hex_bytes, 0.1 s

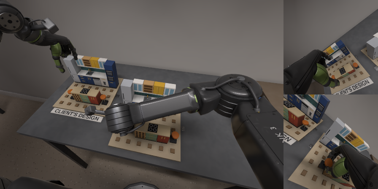R -49 469 275, 0 100 -1, 23 1 97, 24, tips 15 27 124, 24 67 125, 6 65 125, -10 42 56, -22 42 51. L -292 279 432, 1 100 0, -19 0 -98, 51, tips 15 -2 125, 15 -92 126, 7 -43 74, -10 -41 66, -22 -39 59. Base. Head 12 47. Camera 575, 0 73 68, 100 0 0

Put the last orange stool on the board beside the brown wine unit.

7FF7FD84C800800800E6C80080080080080080080080080080080080080080080080080080080080080078A800800800800800800800800800800800800800800800800800800800800
